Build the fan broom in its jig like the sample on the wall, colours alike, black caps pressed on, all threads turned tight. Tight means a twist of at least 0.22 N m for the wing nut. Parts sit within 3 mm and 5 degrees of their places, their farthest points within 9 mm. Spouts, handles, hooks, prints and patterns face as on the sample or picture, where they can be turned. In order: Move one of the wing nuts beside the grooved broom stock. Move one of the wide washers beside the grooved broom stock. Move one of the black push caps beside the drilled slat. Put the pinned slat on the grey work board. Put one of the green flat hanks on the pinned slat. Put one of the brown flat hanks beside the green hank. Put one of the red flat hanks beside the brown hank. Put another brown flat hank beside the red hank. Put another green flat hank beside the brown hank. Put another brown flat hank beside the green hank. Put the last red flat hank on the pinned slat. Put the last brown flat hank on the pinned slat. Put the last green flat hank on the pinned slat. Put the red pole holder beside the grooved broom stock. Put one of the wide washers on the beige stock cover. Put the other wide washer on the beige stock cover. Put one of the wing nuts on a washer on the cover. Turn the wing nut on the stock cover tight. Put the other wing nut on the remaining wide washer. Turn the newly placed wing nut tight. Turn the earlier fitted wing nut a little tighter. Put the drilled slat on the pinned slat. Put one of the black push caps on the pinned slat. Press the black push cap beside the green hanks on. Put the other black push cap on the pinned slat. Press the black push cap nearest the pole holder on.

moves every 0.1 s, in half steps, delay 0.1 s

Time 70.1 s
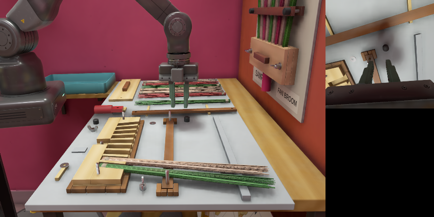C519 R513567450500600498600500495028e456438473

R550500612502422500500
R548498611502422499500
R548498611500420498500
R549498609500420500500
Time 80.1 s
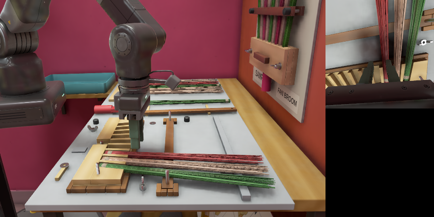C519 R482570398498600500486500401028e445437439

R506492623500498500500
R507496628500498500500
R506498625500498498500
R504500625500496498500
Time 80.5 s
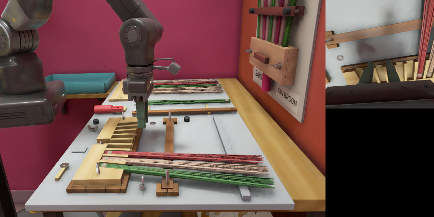C519 R484569424498600500488500401028e446432455

R506498625
R508498626
R508498626500498500500
R506498625
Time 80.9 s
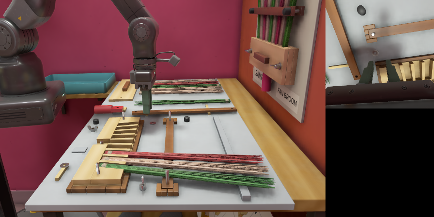C519 R486569451499600499489499401028e447429472

R506498625502496499500
R506500625
R508500626
R508500626500498498500
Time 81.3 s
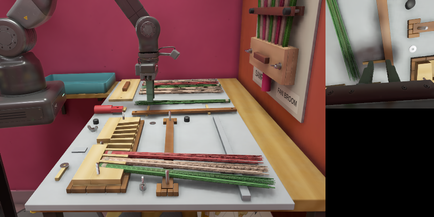C519 R488569478499600500491500400028e446429488

R506498623
R506498623502498500500
R509500622502496500500
R507502619
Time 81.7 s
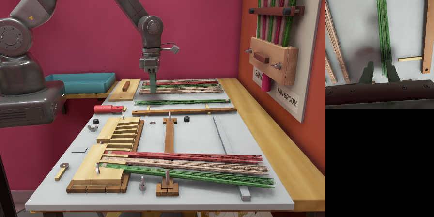C519 R490569504499600499493499400028e444430504

R506506607500498498500
R504510590
R504516565502498499500
R502520540
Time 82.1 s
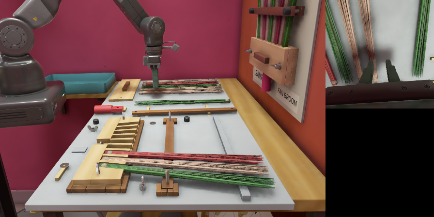C519 R491572524500600499494499400028e443434515

R501516519
R499508506
hold
hold
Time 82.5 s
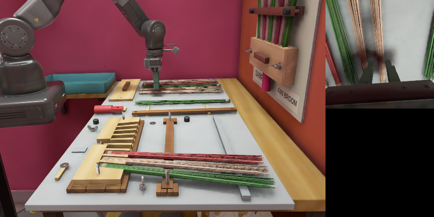C519 R492574527500600500495500400028e444436517

hold
hold
hold
R499498496
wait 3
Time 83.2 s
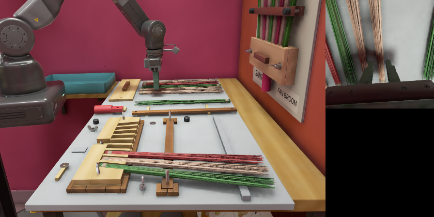C519 R492574526500600500495500400028e444436517

R499508498
R499516498
R499520498
R499516498
R499510498
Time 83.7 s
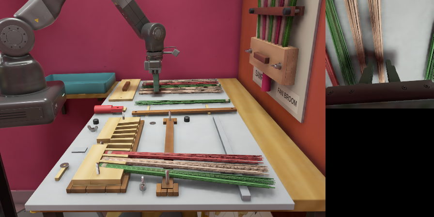C519 R492577526500600500495500400028e446439518

hold
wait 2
R498498500500500500472
hold
hold
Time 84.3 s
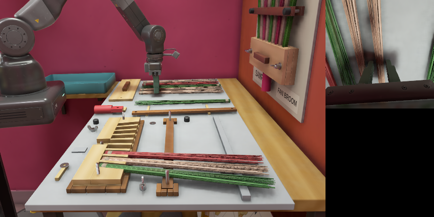C519 R492578526500600500495500400028e446439518

R499498498
hold
hold
R498488500
R498472500
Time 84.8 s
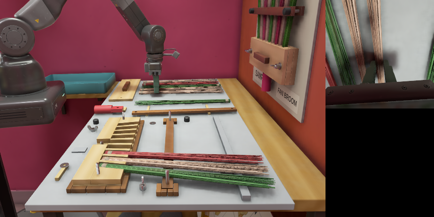C519 R492578526500600500495500400018e446439518

R497454487
R497442464
R496444435
R493460405
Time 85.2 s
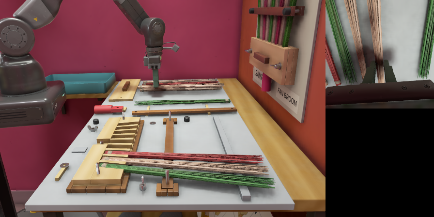C519 R491568521500600500495500400018e441431511

R491478386
R491490378
R491496378498502500500
R491498380
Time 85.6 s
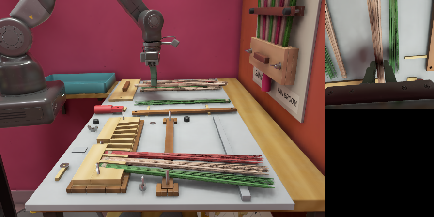C519 R490564498500600501495501400018e441426497

R489500380498502500500
R489500378
R489498378
R491498380500502500500
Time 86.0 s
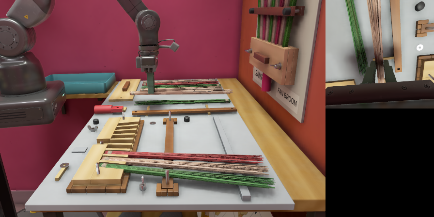C519 R487564472500600500493500400018e442426482

R491498380
R493498381498502500500
R491498380
R491498380
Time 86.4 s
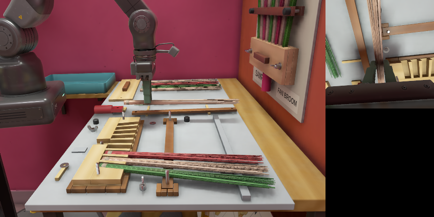C519 R486564446500600501492501400018e443427467

R491500380
R490500382498502500500
R490500384
R491502388
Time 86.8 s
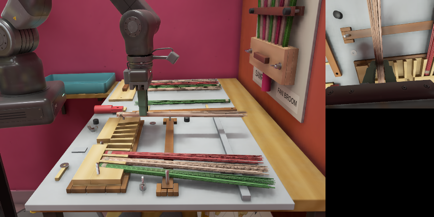C519 R484564420500600500491500400018e443430451

R490506399
R492512418499502498500
R494518441
R496522466
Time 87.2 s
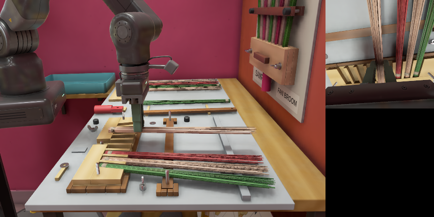C519 R482567400501600500490500400018e443435440

R498516485
R497508495500500500500
hold
hold
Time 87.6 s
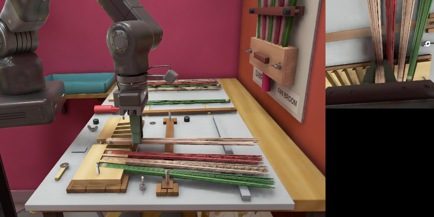C519 R482570396500600500490500400018e444437438

hold
hold
R499496504
R499496506
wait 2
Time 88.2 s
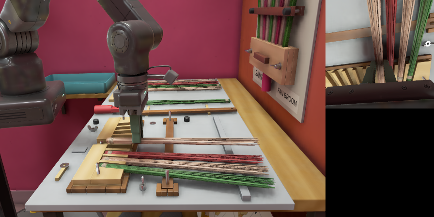C519 R482570397500600500490500400018e444437438

hold
R500504502500500502500
R500508502500500506500
R500510502
R498510500
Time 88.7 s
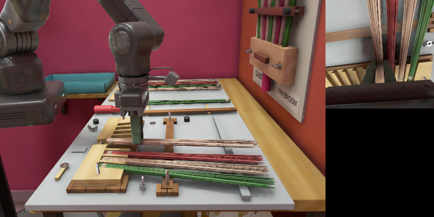C519 R482571397498600500490500400018e446438438

R498512501
R498512501
hold
R498500501
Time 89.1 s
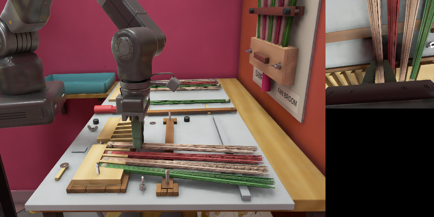C519 R482574397498600500490500400018e447440437

hold
hold
R498498501500500500510
hold
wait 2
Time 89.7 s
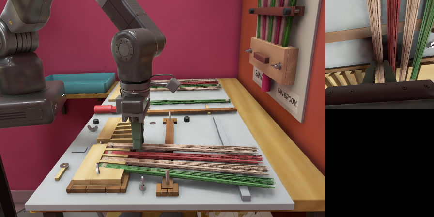C519 R482574397497600501490500400027e447440437

hold
hold
R500494502
R500488502
R503476513500492500500
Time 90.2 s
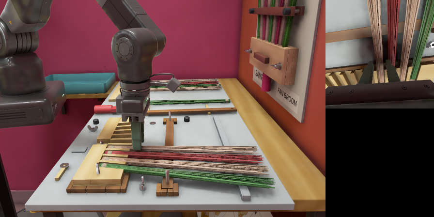C519 R482573397497600501490500400028e447439437

R512466536500478500500
R525466566498460500500
R536476594498444500500
R544486612500434500500
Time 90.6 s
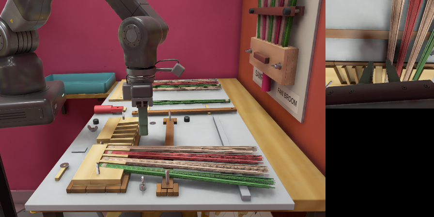C519 R487567410498600499517499402028e446434447

R547494617502430499500
R545498616502428499500
R543500616500428498500
R545498616500430500500
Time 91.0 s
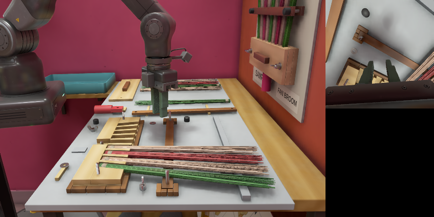C519 R498566434499600498565500424028e450433462

R545498616500430500500
R545498616502430499500
R545498616502430499500
R547498615502430500500
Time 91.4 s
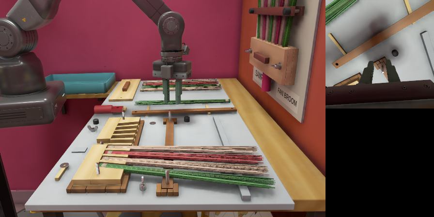C519 R508566459500600498594500467028e453435477

R546500615502430500500
R546500615502430499500
R546498615500430498500
R545498616500430500500
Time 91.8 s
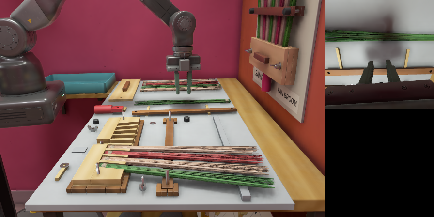C519 R518566484500600498598500518028e456439491

R545498616502428500500
R546500615502428500500
R546498613502430499500
R546498615502430500500
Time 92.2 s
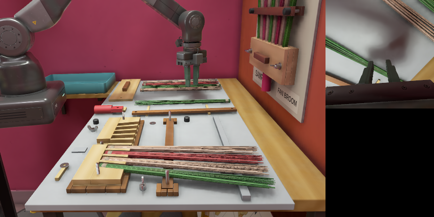C519 R529566508500600499575500566028e459446504

R546498615502430500500
R544502612502430500500
R543506608500432498500
R538512596500440498500
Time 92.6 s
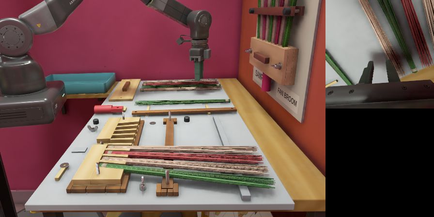C519 R539567533500600499533501594028e463457516

R530520580502452500500
R521526555502466500500
R513530530502480499500
R503522511500492498500
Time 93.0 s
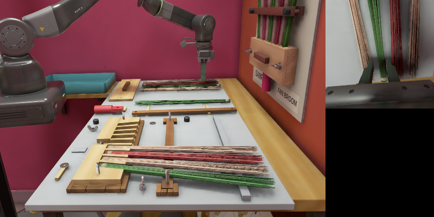C519 R544573546500600500506500600028e466469523

R500510502
hold
hold
hold
hold
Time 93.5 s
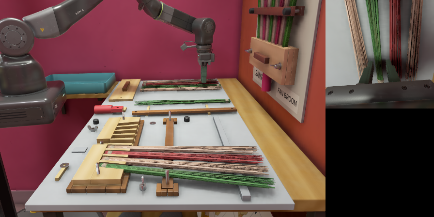C519 R544574546500600500506500600028e466470524

hold
R500498494
hold
hold
hold
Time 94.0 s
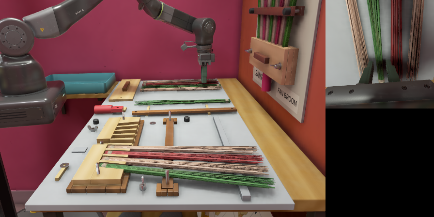C519 R544574545500600500506500600028e466470524

R497506497
R495514495
R497518495
R499514498
R498508500
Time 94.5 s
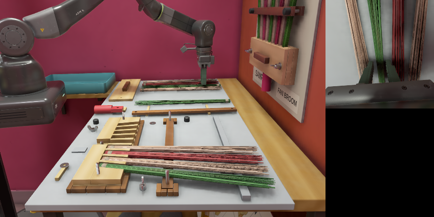C519 R544577545500600500506500600028e467471524

R498502500
hold
hold
R499498498502500500472
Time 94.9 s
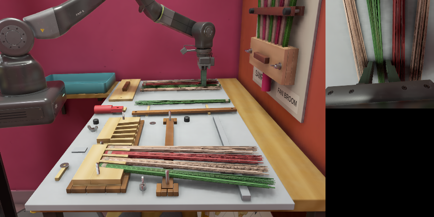C519 R544578545500600500506500600028e467472524

hold
hold
hold
hold
